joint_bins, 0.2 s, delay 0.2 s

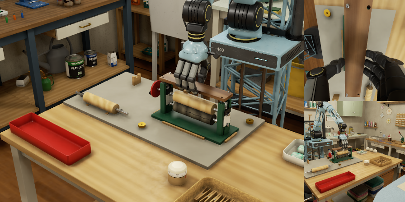R joints -7 19 3 114 -2 46 14, 623 91 189, 1 0 -100, 100 -5 1, 52, tips 0 -38 175, 30 38 178, 0 38 178, -30 38 178. Torso joints 491. Base. Camera 1923 916 936, -69 -55 -47, -61 79 -2

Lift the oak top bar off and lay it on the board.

129 121 128 123 129 140 126 63 128 128 128 128 128 128 128 128 128 128 128 128 128 128 128 128
